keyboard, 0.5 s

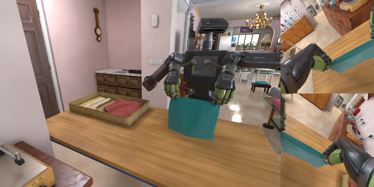R 191 247 707, 10 99 -10, -43 -5 -90, 1, tips 16 34 125, 22 50 126, 4 50 126, -13 47 122, -27 49 110. L 358 245 620, -14 99 2, 47 4 88, 0, tips 16 -35 125, 22 -49 125, 4 -50 125, -13 -47 122, -28 -49 110. Base. Camera 1295, 0 31 95, 100 1 0

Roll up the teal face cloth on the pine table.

R> x1
